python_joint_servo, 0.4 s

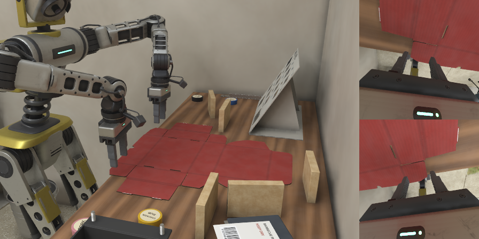R joints 103 47 -116 116 93 -67 63, 386 -167 53, -1 9 -100, 5 -99 -9, 56. L joints 105 52 -119 121 91 -66 69, 368 185 52, 0 -9 -100, 5 -99 9, 55. Torso joints 422. Base. Camera 869 -1007 515, -31 89 -34, 94 33 0
right.servo_j([1.790, 0.823, -2.026, 2.028, 1.620, -1.167, 1.102])
right.gripper.move(0.056)
left.servo_j([1.831, 0.906, -2.080, 2.117, 1.586, -1.150, 1.211])
left.gripper.move(0.055)
torso.move(0.422)
base.move(0.000, 0.000, 0.000)

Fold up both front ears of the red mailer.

right.servo_j([1.710, 0.789, -2.083, 1.985, 1.537, -1.077, 1.112])
left.servo_j([1.747, 0.860, -2.137, 2.069, 1.495, -1.056, 1.235])
torso.move(0.423)
